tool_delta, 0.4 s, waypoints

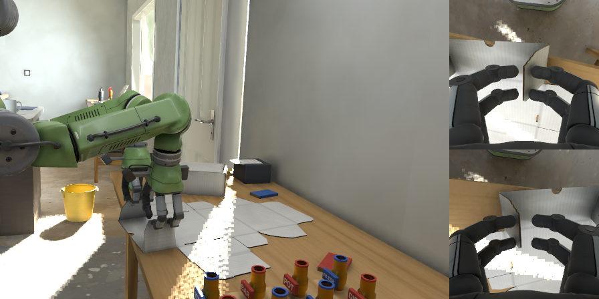R -129 316 822, -10 98 18, -49 -21 85, 19, tips 18 -17 130, 18 18 131, -18 18 131, -18 -20 132. L -205 324 951, 10 98 -18, -48 21 85, 15, tips 18 15 130, 18 -15 130, -18 -15 130, -18 15 129. Base. Camera 372, 1 17 99, 100 -6 0

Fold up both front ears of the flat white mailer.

R432458460500500500499t500501500i500500500m500499500r500503499 L499484539500500500503t500501501i500498501m500498501r500504502 B500500500
